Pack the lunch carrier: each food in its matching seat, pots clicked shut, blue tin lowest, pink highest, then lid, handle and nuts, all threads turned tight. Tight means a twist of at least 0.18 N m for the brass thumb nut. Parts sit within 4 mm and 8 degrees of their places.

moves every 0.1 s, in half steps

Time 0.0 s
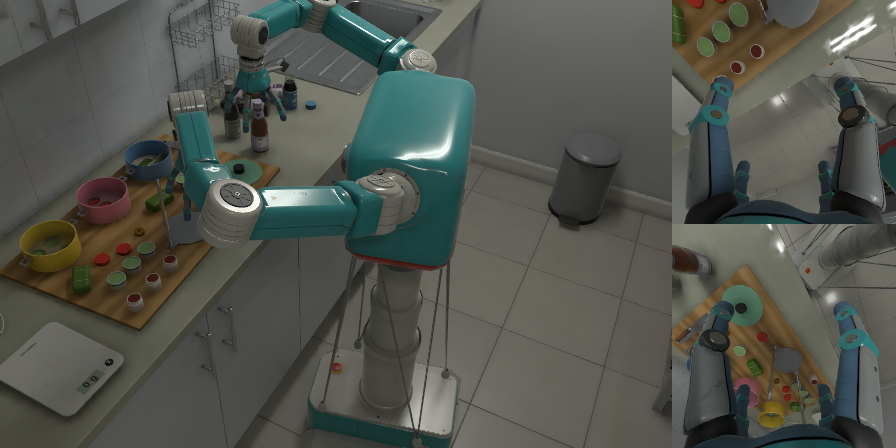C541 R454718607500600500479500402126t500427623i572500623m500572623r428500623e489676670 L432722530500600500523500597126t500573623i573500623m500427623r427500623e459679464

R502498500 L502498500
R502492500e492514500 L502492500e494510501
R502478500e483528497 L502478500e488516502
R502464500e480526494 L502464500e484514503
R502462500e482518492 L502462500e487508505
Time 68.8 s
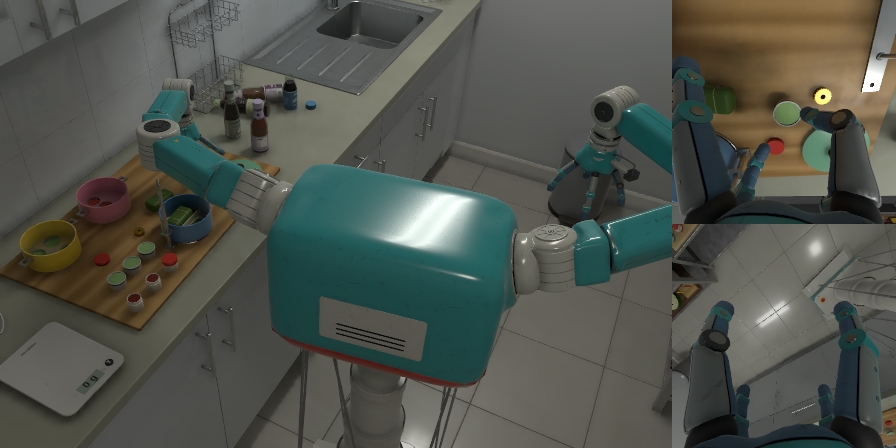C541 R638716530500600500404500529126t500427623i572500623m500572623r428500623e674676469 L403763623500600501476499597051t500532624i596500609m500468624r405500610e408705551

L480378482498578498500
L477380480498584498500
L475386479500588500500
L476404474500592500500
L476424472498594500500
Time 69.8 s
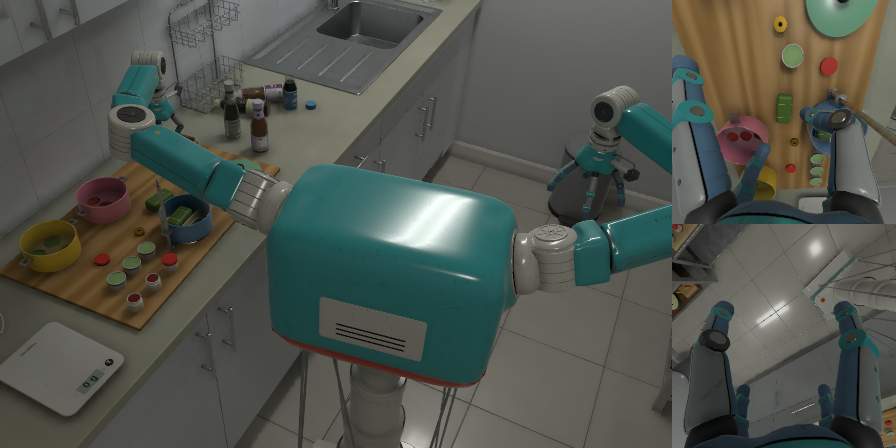C541 R638716530500600500404500529126t500427623i572500623m500572623r428500623e674676469 L392744609500600500598500518050t500532624i596500608m500468624r405500610e398688538

L479590459500594500500
L480588461500592500500
L480586463498588500500
L484572473498566500500
L490552484500540500500
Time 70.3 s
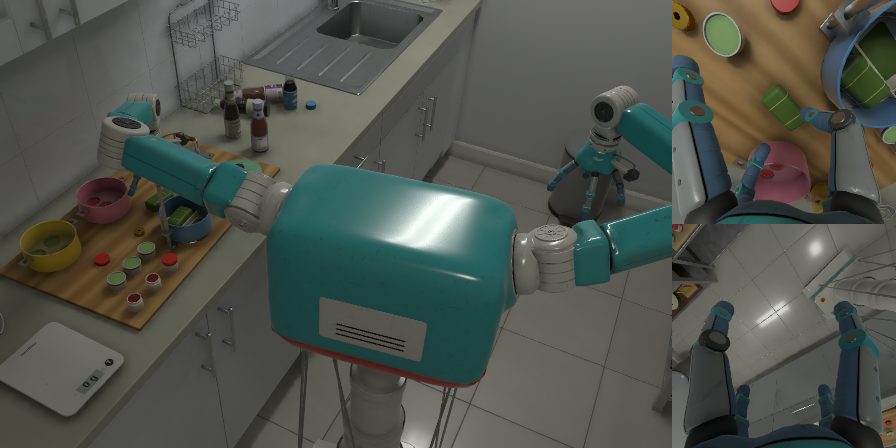C541 R638716530500600500404500529126t500427623i572500623m500572623r428500623e674676469 L387766600500600499586500449050t500532624i596500608m500468624r405500610e395691532

L496528493500520500500
L499510496
hold
hold
hold
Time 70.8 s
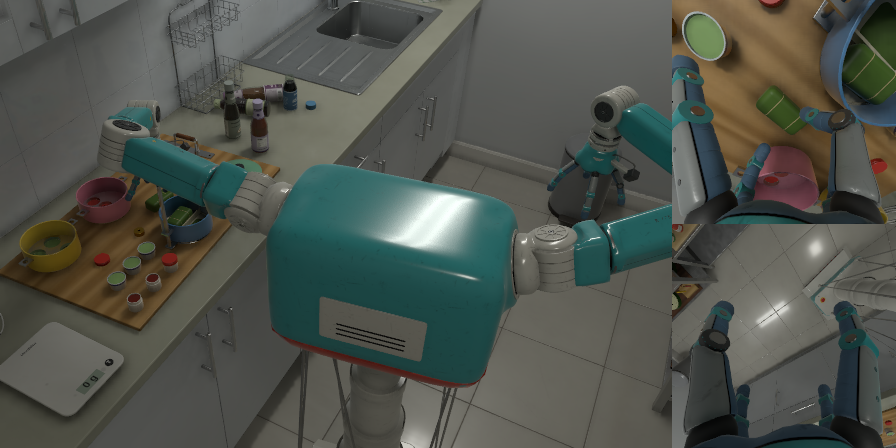C541 R638716530500600500404500529126t500427623i572500623m500572623r428500623e674676469 L387769600500600499583500444050t500532624i596500608m500468624r405500610e395693532

hold
hold
L500512500502498500500
L500528500
L498540498
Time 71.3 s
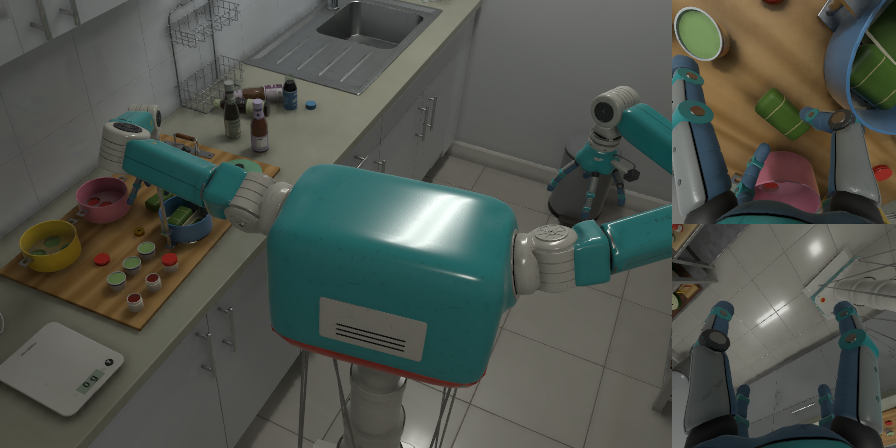C541 R639716530500600500404500529126t500427623i572500623m500572623r428500623e674676469 L387772600500600500583500444050t500532624i596500608m500468624r405500610e395694532

L498542500
L500536500
L500526498t500495500m500505500
L500514498t500494500m500506500
Lt500494500m500506500
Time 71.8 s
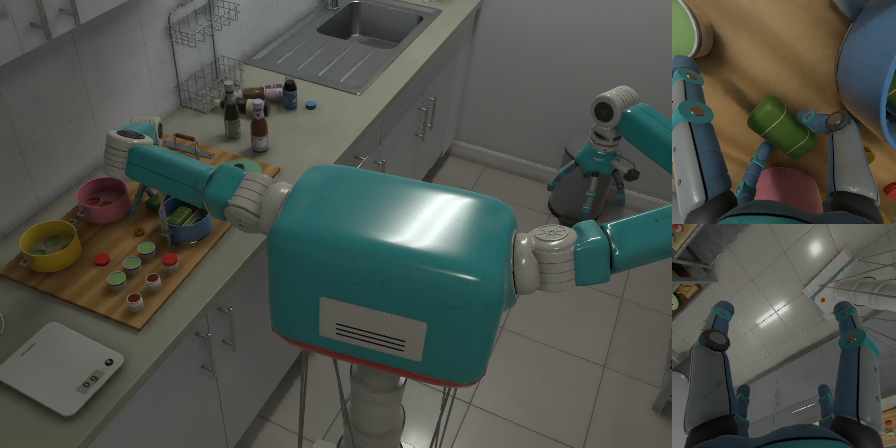C541 R638716530500600500404500529126t500427623i572500623m500572623r428500623e674676469 L386781600500600500583500445042t500527624i596500608m500472624r405500610e395700533

Lt500494500m500506500
Lt500494500m500506500
Lt500498499m500503499
Lt500496498i498500502m500507497r500500499
Li495500504r501500501
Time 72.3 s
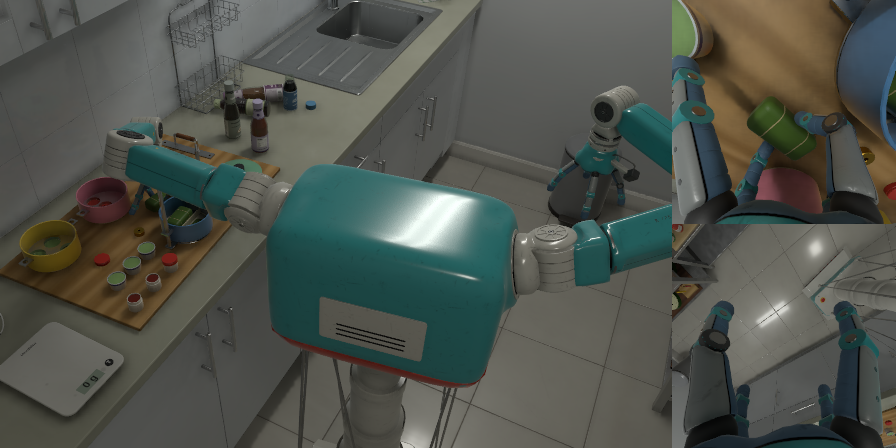C541 R638716530500600500404500529126t500427623i572500623m500572623r428500623e674676469 L386781600500600500583500445037t500525624i596500609m500474624r406500610e395700534

Lt500494498i495500504m500508497r502500502
L500498498i495500504m500507498
Li495500504r501500501
hold
hold
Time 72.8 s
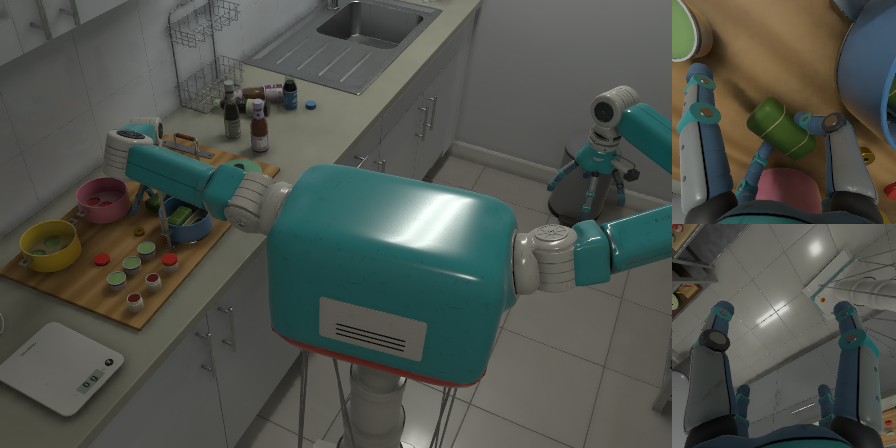C541 R638716530500600500404500529126t500427623i572500623m500572623r428500623e674676469 L386781600500600500583500445036t500524624i588500615m500475624r408500612e395700534

L500482500
L502460498
L504430491502498500500
L509406484500496498500
L513388477499496496500
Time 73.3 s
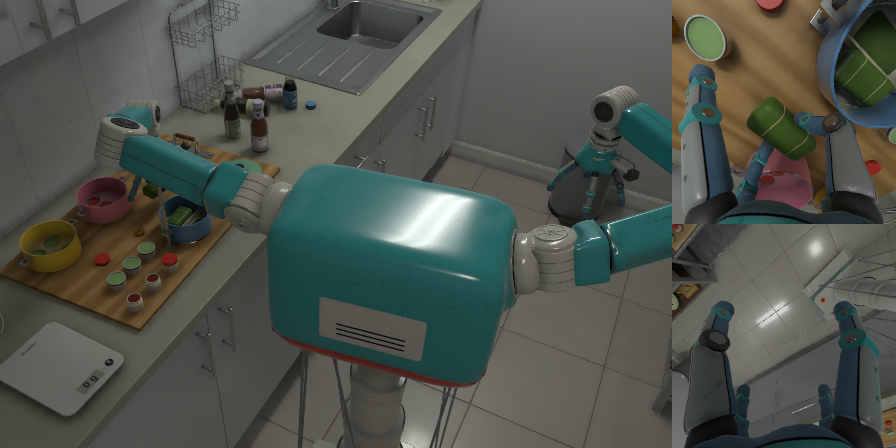C541 R638716530500600500404500529126t500427623i572500623m500572623r428500623e674676469 L388765598501600500584499446036t500524624i588500615m500475624r408500613e394690530

L516380470497496496500
L517378466497496496500
L523382464497494496500
L535388460497494496500
L547400453499494494500
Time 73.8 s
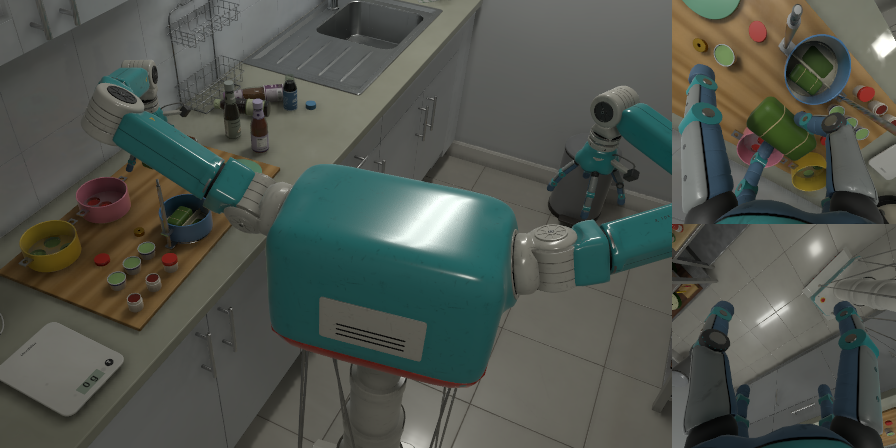C541 R638716530500600500404500529126t500427623i572500623m500572623r428500623e674676469 L395735588504600498586496450036t500524624i588500615m500475624r408500613e398667520

L563426448499494494500e524432450
L578452445497494495500e523446452
L590488442496496493500e522456461
L592516444496496493500
L578538455497496495500
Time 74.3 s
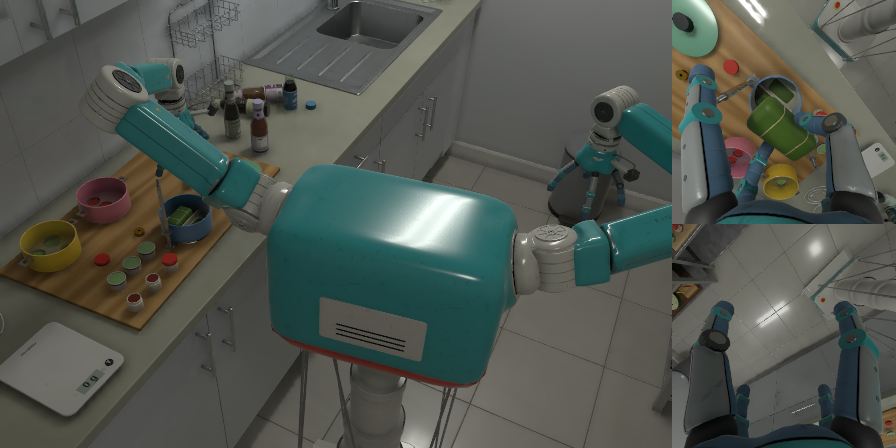C541 R638716530500600500404500529126t500427623i572500623m500572623r428500623e674676469 L415729574509600496588491454036t500524624i588500615m500475624r408500613e404652508

L553554468497496495500
L516574487496496493500
L486590501496498493500
L468600511497500495500
L462598514499500494500
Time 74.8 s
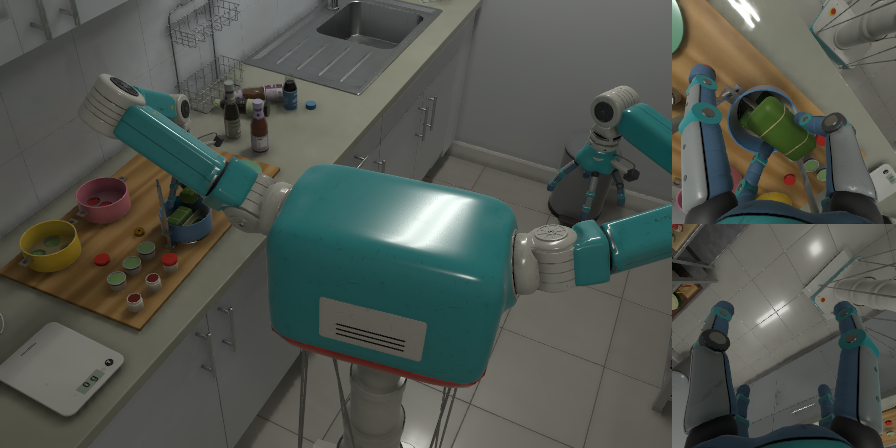C541 R638716530500600500404500529126t500427623i572500623m500572623r428500623e674676469 L417753572515599493589484456036t500524624i588500615m500475624r408500613e400659514

L471578510499500496500
L487552505
L496526501
hold
hold
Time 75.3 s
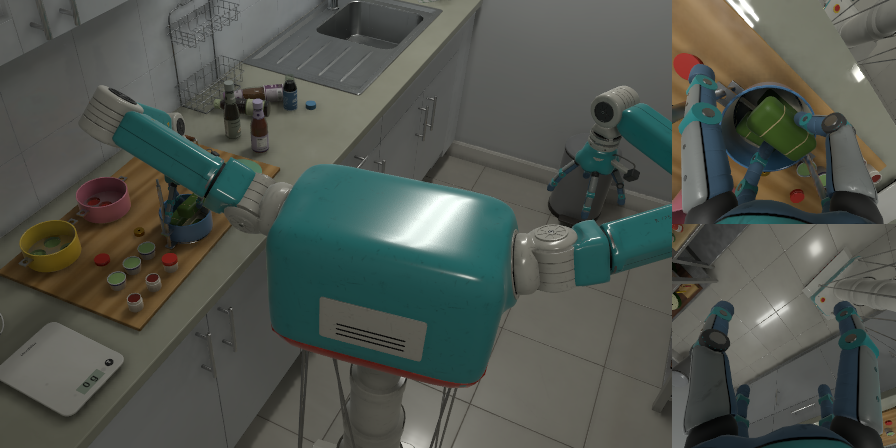C541 R638716530500600500404500529126t500427623i572500623m500572623r428500623e674676469 L415763573516598493588482457036t500524624i588500615m500475624r408500613e397667519

hold
hold
hold
hold
hold
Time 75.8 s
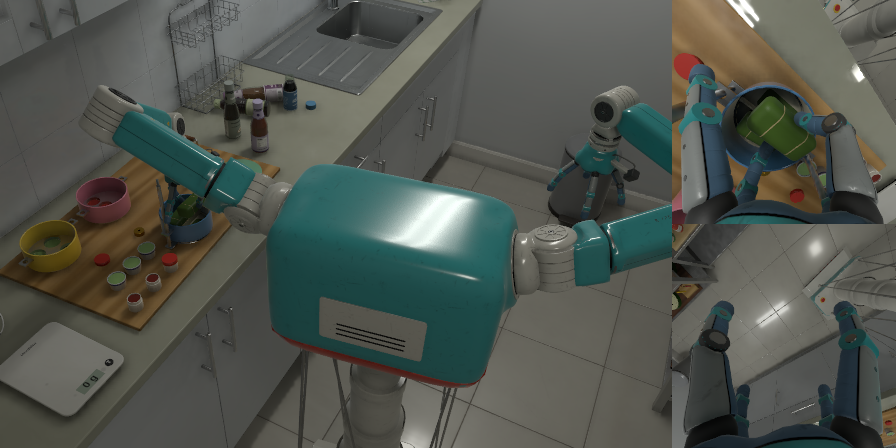C541 R638716530500600500404500529126t500427623i572500623m500572623r428500623e674676469 L415763573516598493588483457036t500524624i588500615m500475624r408500613e397667519

hold
hold
hold
L500508498500496500500
L502522498500492500500
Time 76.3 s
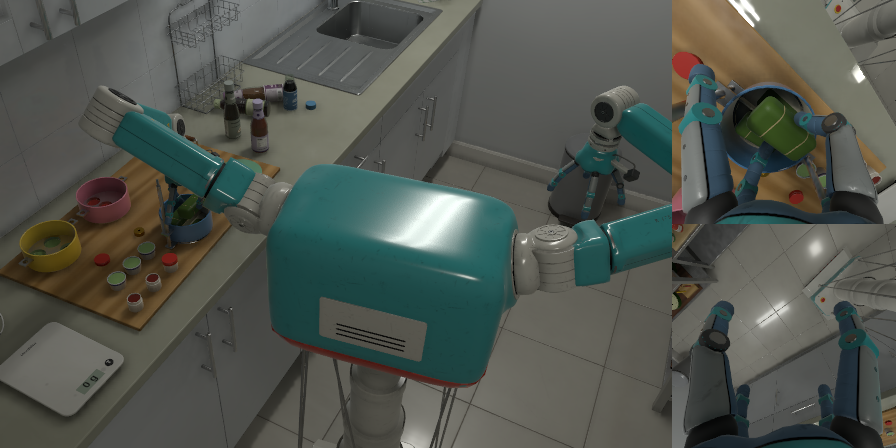C541 R639716530500600500404500529126t500427623i572500623m500572623r428500623e674676469 L415764573516598493589483458036t500524624i588500615m500475624r408500613e397667519

L502534498
L500540498
L500540498
L500532498500498500500
L500516498
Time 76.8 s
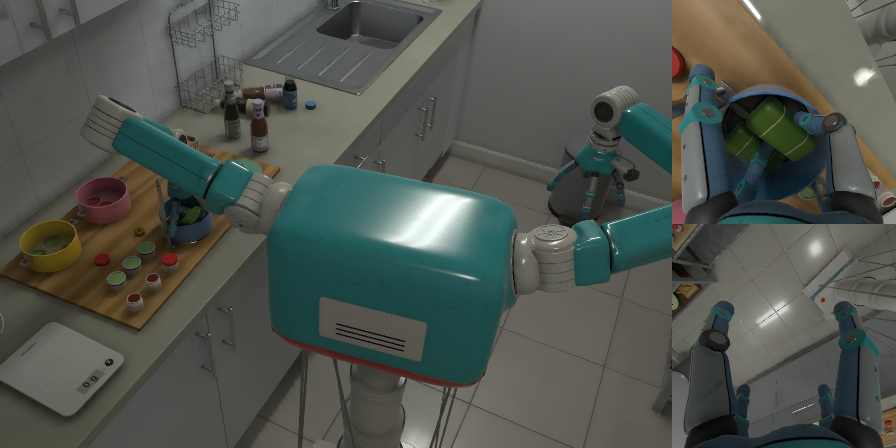C541 R638716530500600500404500529126t500427623i572500623m500572623r428500623e674676469 L415774573516598493590482461036t500524624i588500615m500475624r408500613e395674522

L500504500t500496499m500506498
Lt500499500m500502500
L500498498t500501500m500499500
Lt500502500m500498500
Lm500498500
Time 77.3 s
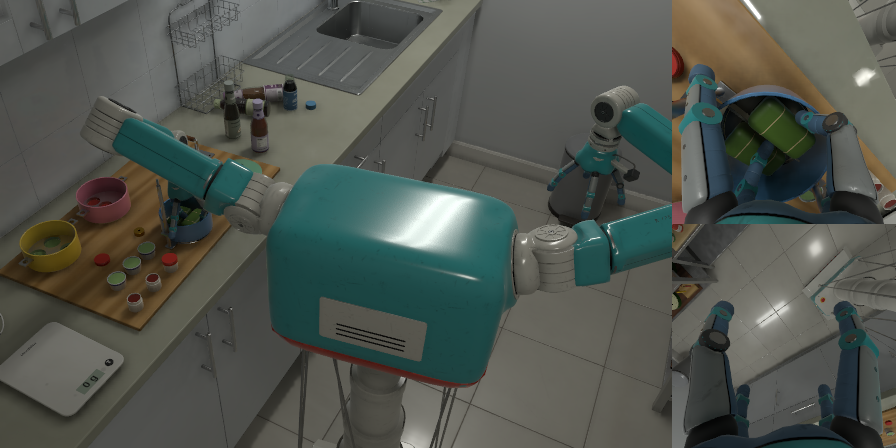C541 R639716530500600500404500529126t500427623i572500623m500572623r428500623e674676469 L415774573516598493590483460039t500526624i588500615m500474624r408500613e395675522

Lm500498500
Lm500498500
Lm500498500
Lm500498500
hold
hold
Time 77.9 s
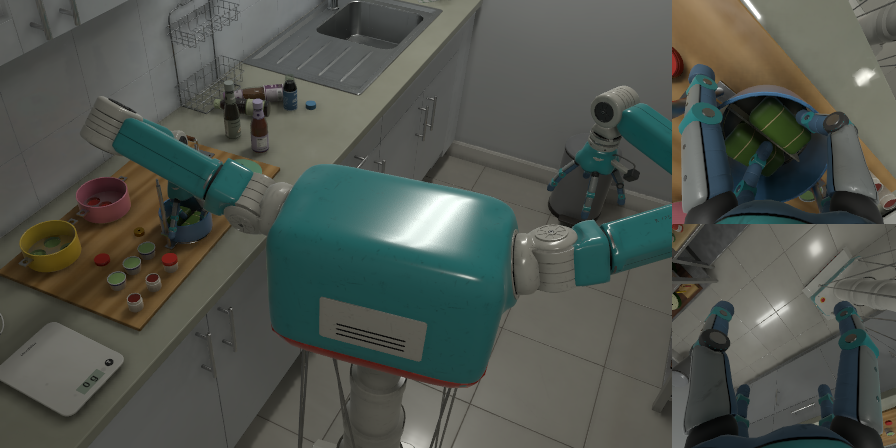C541 R638716530500600500404500529126t500427623i572500623m500572623r428500623e674676469 L415774573516598493590483460041t500527624i588500615m500472624r408500613e395675522

L500478500
L502456500m500499500
L509430494500502502500i504500497m500501500r498500498
L516414488501504504500i506500495m500502500r497500497
L525406484503506505500t500500499i507500495r496500497
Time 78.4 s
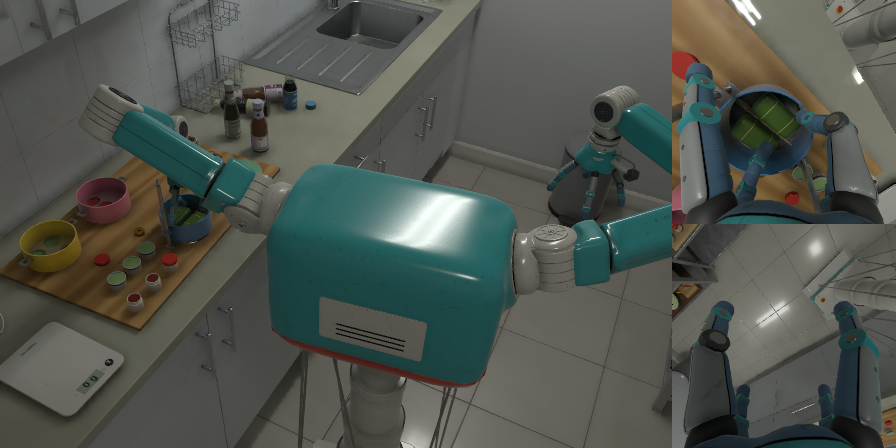C541 R638716530500600500404500529126t500427623i572500623m500572623r428500623e674676469 L416761572514599493590484459041t500527624i590500613m500472624r409500613e398665518

L527404482504506509500i505500496
L507398496504502509500r495500496
L484392512504498509500i502500498r497500497
L466394522504494509500r497500498
L459402521504494509500
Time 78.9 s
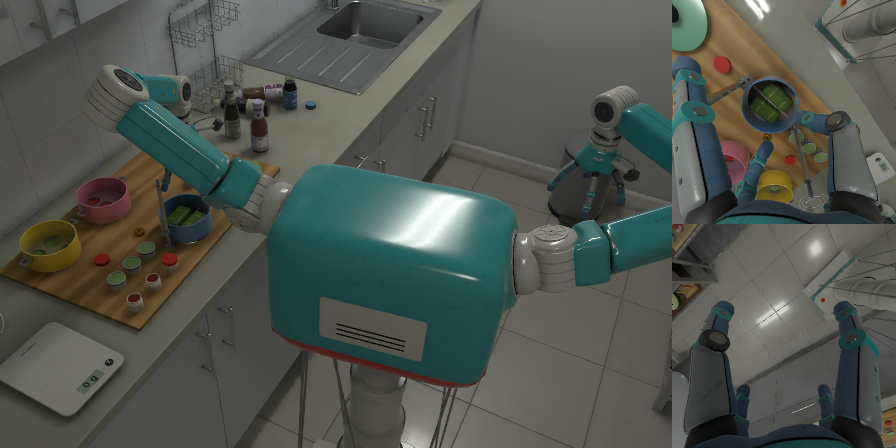C541 R639716530500600500404500529126t500427623i572500623m500572623r428500623e674676469 L417737572506600497590493458040t500527623i595500609m500473624r405500610e405651508

L463426518504496509500
L472452512504498507500
L483478506
L494492501500500502500r498500498
hold
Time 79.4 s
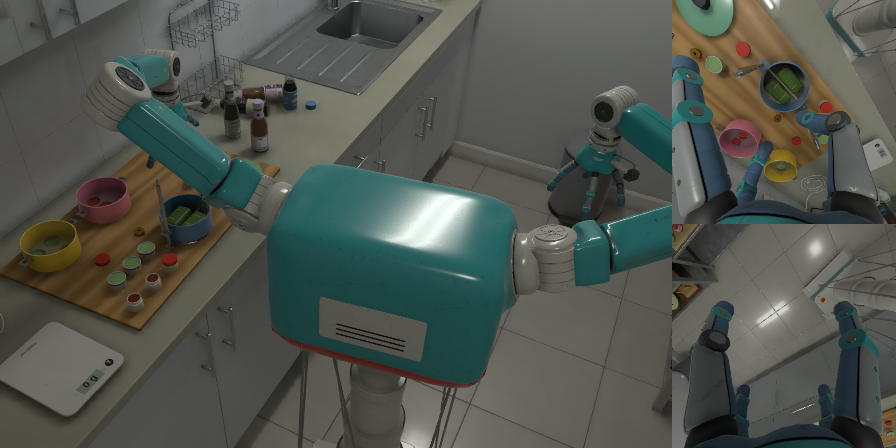C541 R638716530500600500404500529126t500427623i572500623m500572623r428500623e674676469 L409723575500600500592500460040t500527623i596500608m500473624r405500610e406649506

hold
hold
hold
L498500500
hold
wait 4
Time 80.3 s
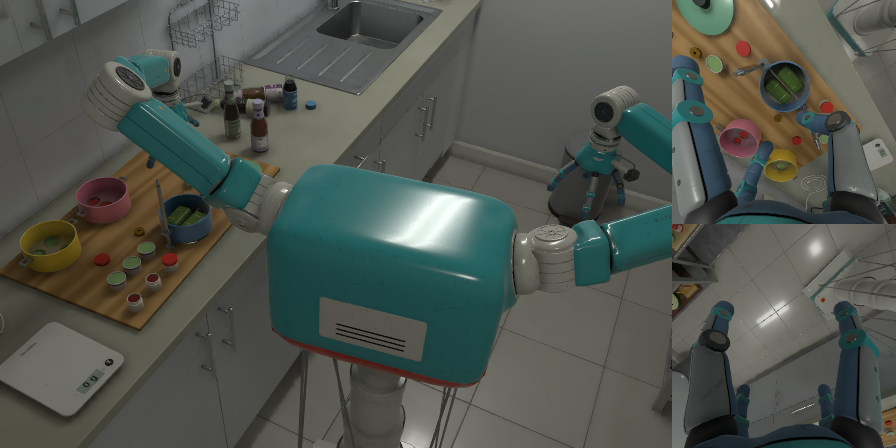C541 R638716530500600500404500529126t500427623i572500623m500572623r428500623e674676469 L409724576500600500592500460040t500527623i596500608m500473624r405500610e406649506

hold
L500498498
hold
L497496496e492508493
L495496495e485516489
L494498493502498498500e481522488
L494498493e477526488
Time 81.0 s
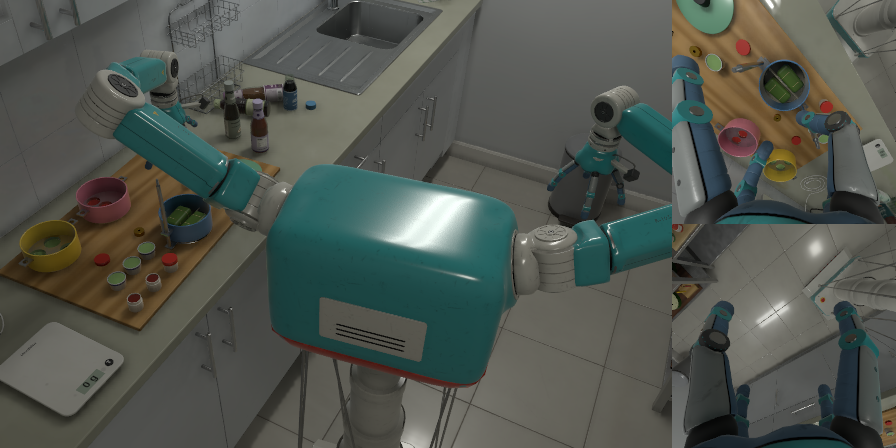C541 R638716530500600500404500529126t500427623i572500623m500572623r428500623e674676469 L408723575501600501592499461040t500527623i596500608m500473624r405500610e404652504

L497498495500498498500e476530493
Le477534497
L500500500e479534498
L502500502e480532502
L502500502498502500500e483530506
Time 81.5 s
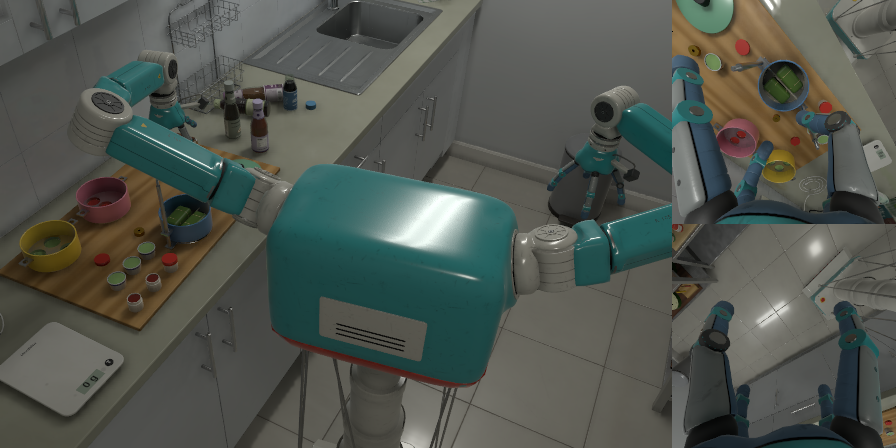C541 R638715530500600500404500529126t500427623i572500623m500572623r428500623e674676469 L408724575501600500592499461040t500527623i596500608m500473624r405500610e398660503

L505498503498502502500e487526507
L505498505e491520506
Le493514506
L500498502
L500498500
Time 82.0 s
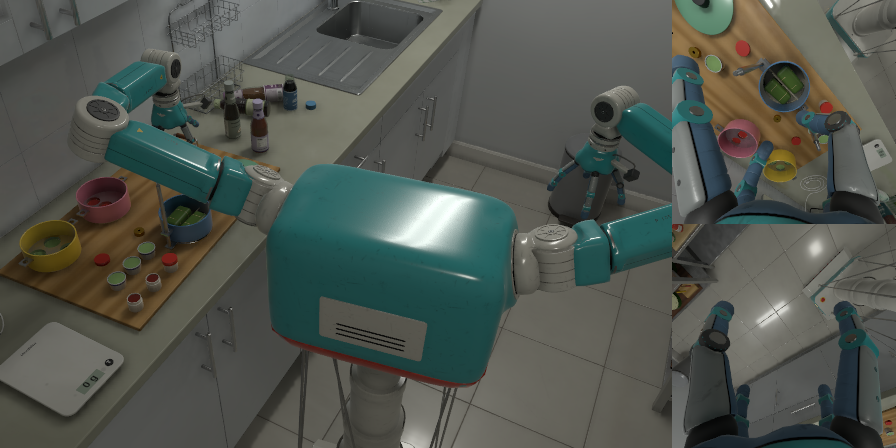C541 R638716530500600500404500529126t500427623i572500623m500572623r428500623e674676469 L409724576500600500592500460040t500527623i596500608m500473624r405500610e395665505

L500498500500502500500
hold
hold
hold
Lt500512503i502500499m500488503r497500497
Lt500540502i505500496m500460501r494500494
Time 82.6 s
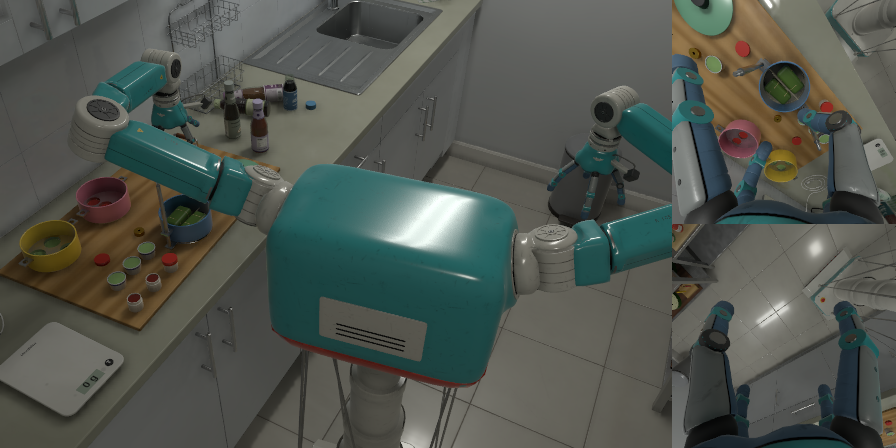C541 R638716530500600500404500529126t500427623i572500623m500572623r428500623e674676469 L409724576500600500591500460053t500534625i598500607m500467626r405500609e395665505

Lt500561490i507500493m500437488r491500491
Lt500561475i507500492m500439476r491500490
Lt500540474m500457472
Lt500519482
hold
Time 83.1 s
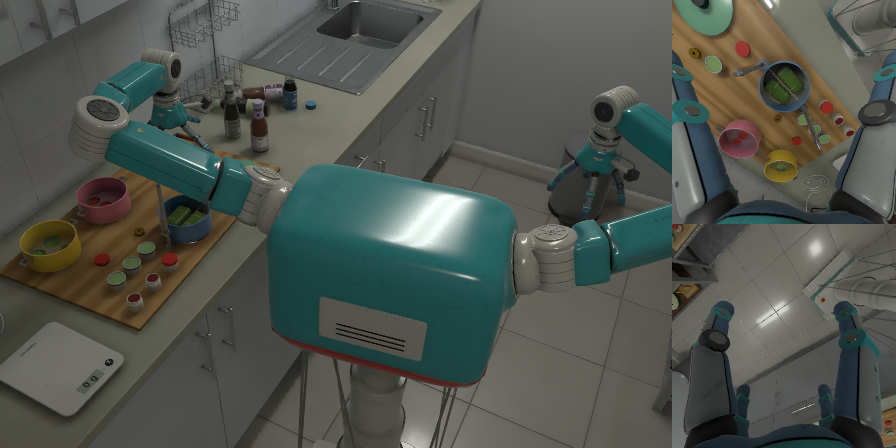C541 R638716530500600500404500529126t500427623i572500623m500572623r428500623e674676469 L409724576500600500591500460126t500603602i604500601m500401606r398500602e395665505

hold
B499500501
B495500508
B488500522
L496496493 B479500539
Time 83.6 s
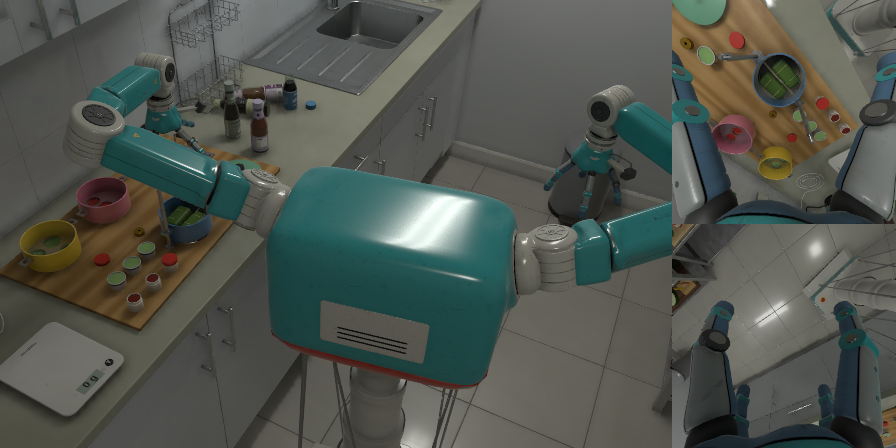C541 R636716532500600500403500526126t500427623i572500623m500572623r428500623e674676470 L405724568500600499593500463126t500599605i604500601m500398603r398500602e394665499

R496496493 B471500554
R497496495 L498496490 B465501566
L499498496500498500500 B462501576
R498498502 B461502584
L498498498 B462502587
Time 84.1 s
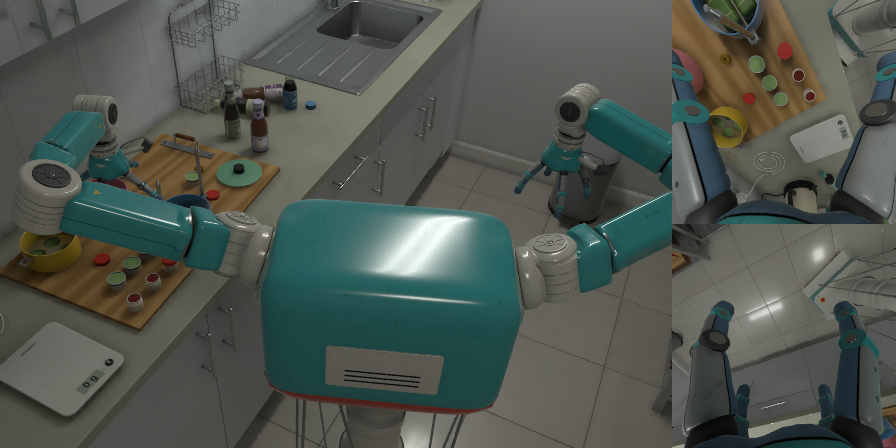C541 R619716531500600500400500507126t500427623i572500623m500572623r428500623e669676479 L386724522500600499598500482126t500599605i604500601m500398603r398500602e389665455

B465503584
B471504579
B479504568
L501498504 B488504552
R502500502 L501498506 B498504531
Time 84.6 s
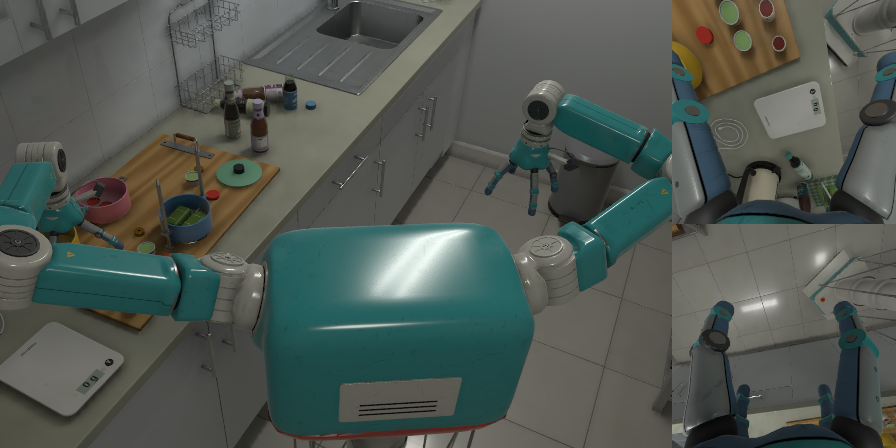C541 R603715533500600500401500490126t500427623i572500623m500572623r428500623e661676490 L375724485500600500600500499126t500599605i604500601m500398603r398500602e390665416

B511505517
B525504508
R499498504 L500500508 B539503498
L502500512500502500500 B549501493
B556501498
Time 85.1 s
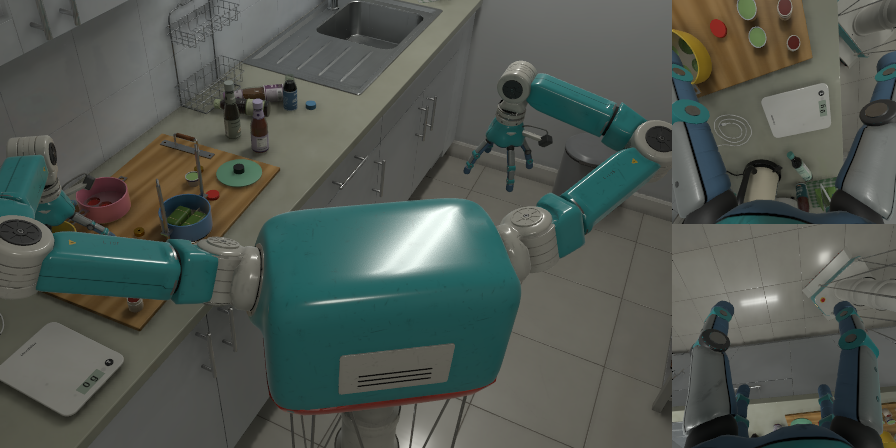C541 R595715556500600500401500483126t500427623i572500623m500572623r428500623e655676514 L369723494500600500600500505126t500599605i604500601m500398603r398500602e389665422

B561500503
R496498501 B563500505
B562500506
L501496496 B558500505
B549501503
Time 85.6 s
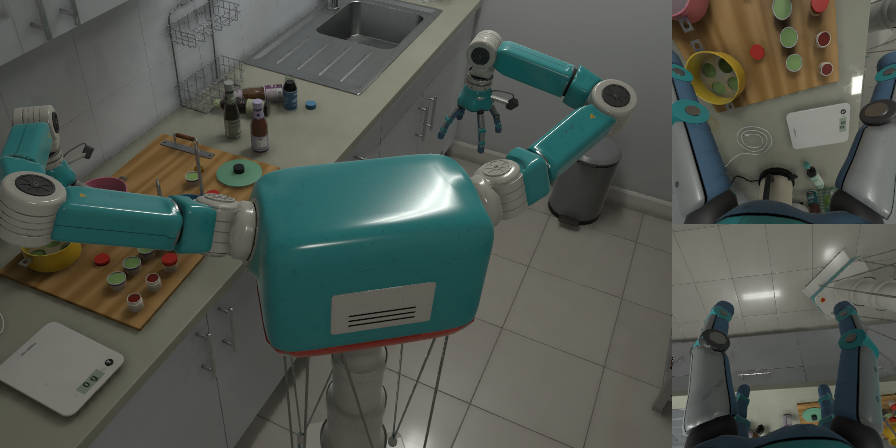C541 R585716588500600500402500479126t500427623i572500623m500572623r428500623e646676552 L362724516500600500600500510126t500599605i604500601m500398603r398500602e385665447

B538501501
B526501495
hold
hold
hold
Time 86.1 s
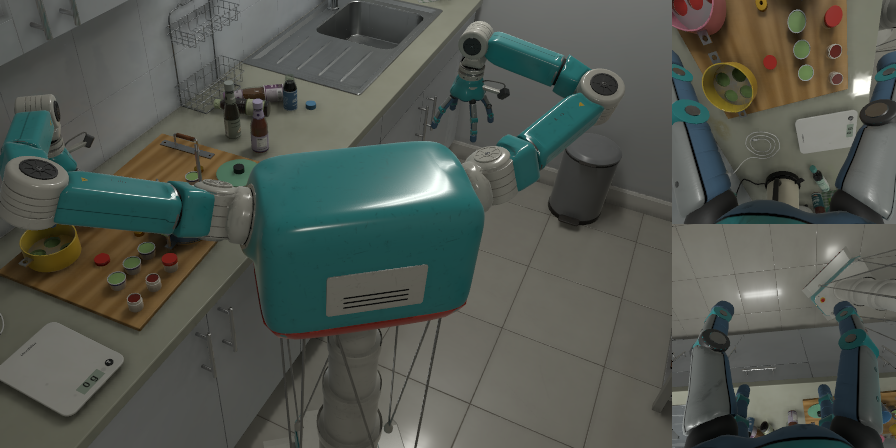C541 R582716600500600500402500478126t500427623i572500623m500572623r428500623e643676563 L360724526500600500600500510126t500599605i604500601m500398603r398500602e383665457

hold
hold
hold
hold
hold
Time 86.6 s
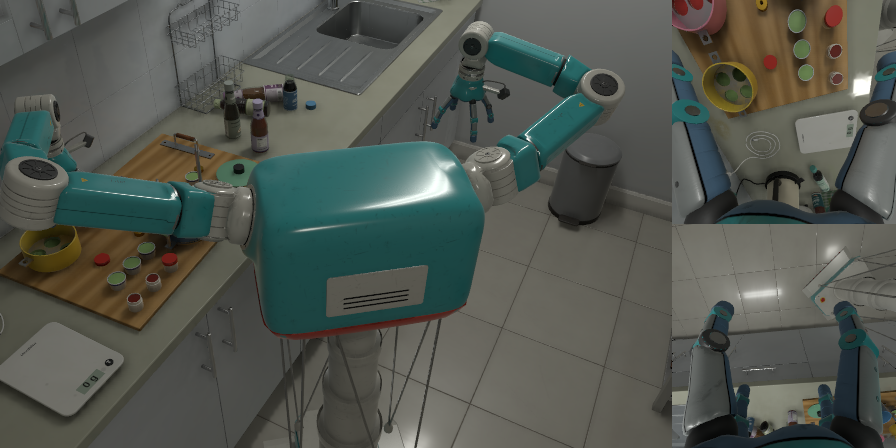C541 R582716599500600500402500478126t500427623i572500623m500572623r428500623e643676563 L360724526500600500599500510126t500599605i604500601m500398603r398500602e383665457

hold
hold
hold
hold
hold
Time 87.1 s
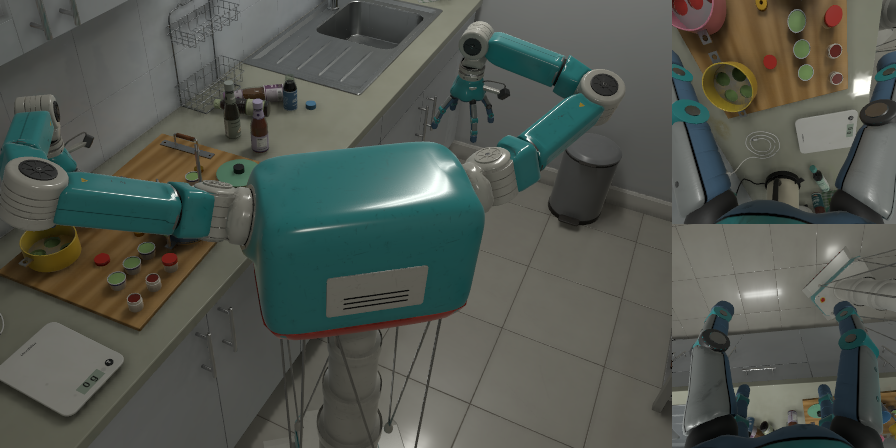C541 R582716599500600500402500478126t500427623i572500623m500572623r428500623e643676563 L360724526500600500599500510126t500599605i604500601m500398603r398500602e383665457

hold
hold
hold
hold
hold
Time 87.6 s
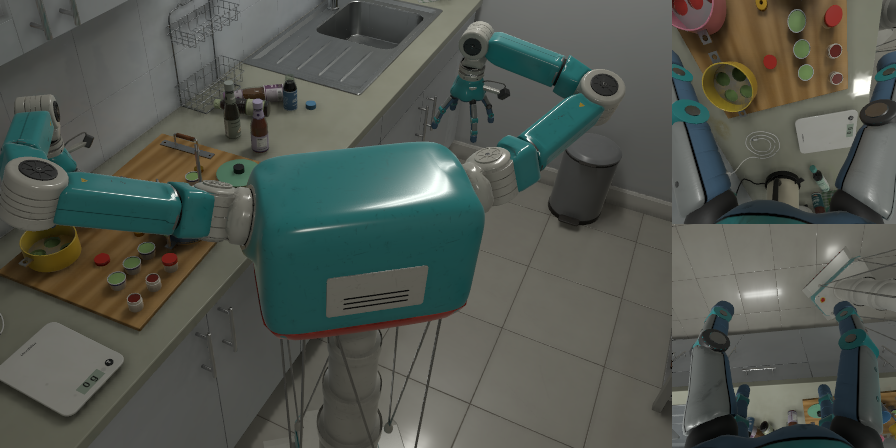C541 R582716599500600500402500478126t500427623i572500623m500572623r428500623e643676563 L360724526500600500599500510126t500599605i604500601m500398603r398500602e383665457

hold
hold
hold
hold
hold
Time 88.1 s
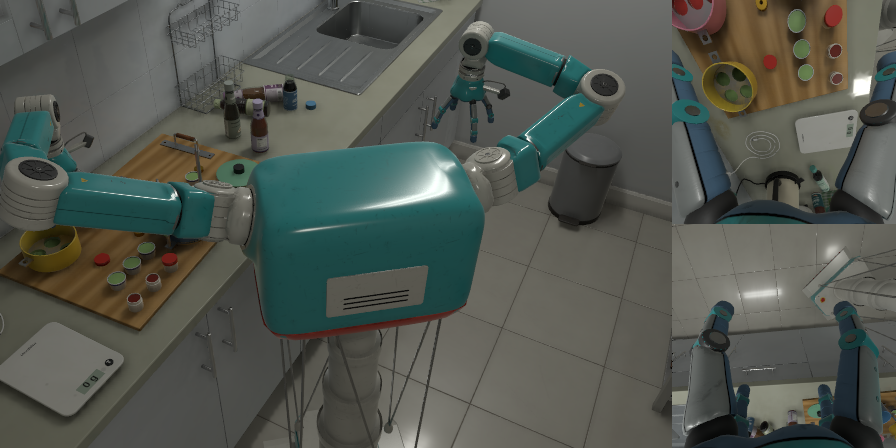C541 R582716599500600500402500478126t500427623i572500623m500572623r428500623e643676563 L360724526500600500599500510126t500599605i604500601m500398603r398500602e383665457

hold
hold
hold
hold
hold
L498500500500498500500t500505496i500500499m500497497r498500498
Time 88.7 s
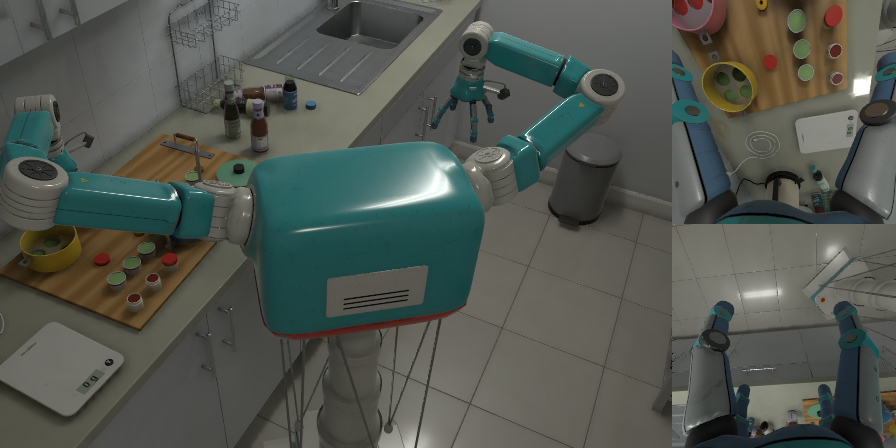C541 R582716599500600500402500478126t500427623i572500623m500572623r428500623e643676563 L360724526500600500599500510126t500599605i604500601m500398603r398500602e383665457

L491508506500484500500t500493505i492500508m500505505r506500506
L482522514500466500500t500489508i489500509m500510508r510500508
L470538525500444500500i493500506m500512510r512500509
L458548531500426500500t500493505i498500501m500512509r512500508
L452554535500416500500i501500498m500512508r512500508
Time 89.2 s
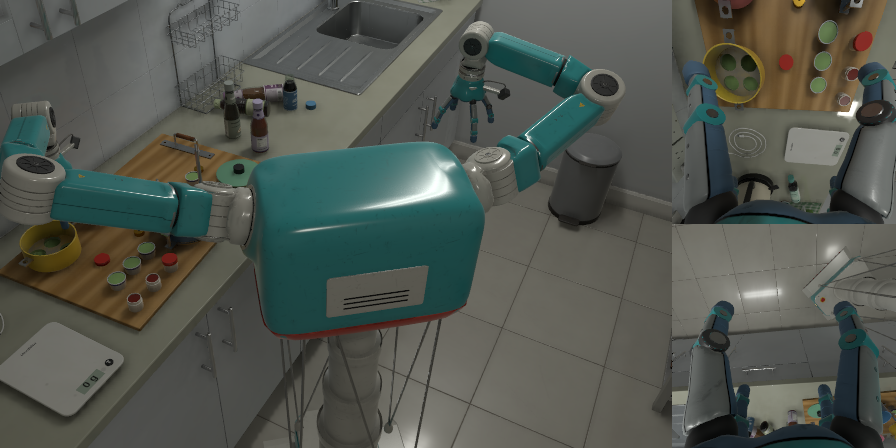C541 R582716599500600500402500478126t500427623i572500623m500572623r428500623e643676563 L355730530500600500592500540126t500589612i591500613m500408611r408500611e379667464

L453556537500412502500t500497502i510500491m500510506r510500507
L453558537500410502500t500494504i515500485m500507504r505500503
L452558535500412502500i513500487r503500502
L450558535500412502500t500496503
L452558535500412502500t500500501i500500499m500503502r503500502
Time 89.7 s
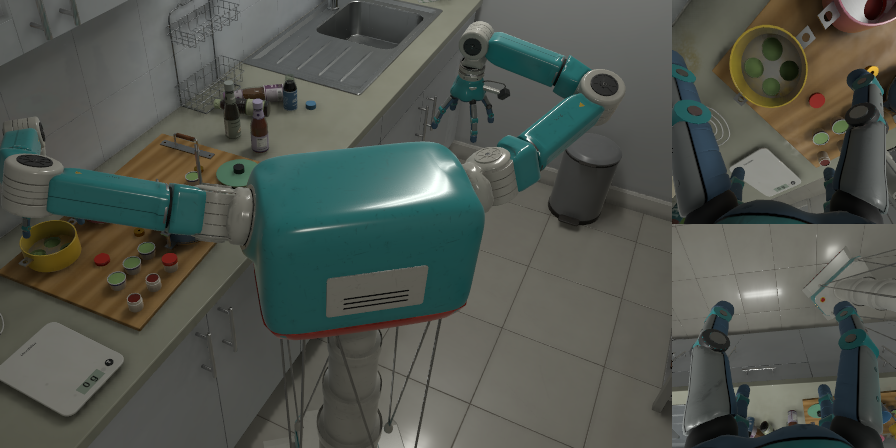C541 R582716599500600500402500478126t500427623i572500623m500572623r428500623e643676563 L341747541500600500526500597126t500582617i603500602m500419618r419500618e372677478

L454558532500414502500t500499501i497500503m500505503r505500503
L457558529502422502500i493500506m500499500r500500501
L470550521502444502500i493500505m500498499r499500499
L482540512500466502500i496500503e496520531
L493520504500484500500r499500499
